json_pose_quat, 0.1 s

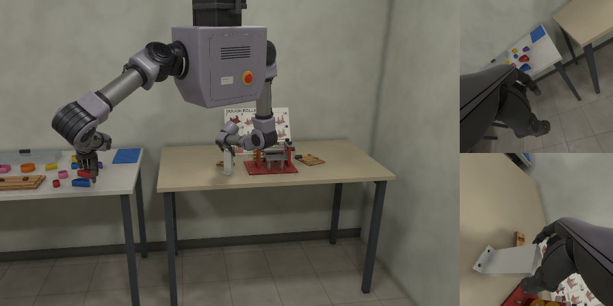R 455 -388 126, 7 -50 -87, 100 1 8, 42, tips 15 7 125, 24 85 126, 5 44 75, -11 40 66, -27 38 59. L 318 385 232, 0 0 -100, -94 34 0, 32, tips 15 -14 124, 23 -79 126, 5 -44 74, -11 -40 66, -27 -37 59. Base. Camera -1089 801 822, 74 -58 -34, -61 -79 0
{"right": {"position": [0.455, -0.388, 0.126], "rotation": [0.208, 0.687, 0.679, -0.155], "gripper": 0.042, "thumb": [0.015, 0.007, 0.125], "index": [0.024, 0.085, 0.126], "middle": [0.005, 0.044, 0.075], "ring": [-0.011, 0.040, 0.066], "little": [-0.027, 0.038, 0.059]}, "left": {"position": [0.318, 0.385, 0.232], "rotation": [0.002, -0.574, 0.819, 0.001], "gripper": 0.032, "thumb": [0.015, -0.014, 0.124], "index": [0.023, -0.079, 0.126], "middle": [0.005, -0.044, 0.074], "ring": [-0.011, -0.040, 0.066], "little": [-0.027, -0.037, 0.059]}, "base": [0.000, 0.000, 0.000]}

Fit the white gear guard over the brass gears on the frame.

{"right": {"gripper": 0.021, "thumb": [0.015, 0.017, 0.125], "index": [0.023, 0.080, 0.126], "little": [-0.027, 0.038, 0.060]}, "left": {"thumb": [0.015, -0.013, 0.124], "index": [0.024, -0.079, 0.126]}}
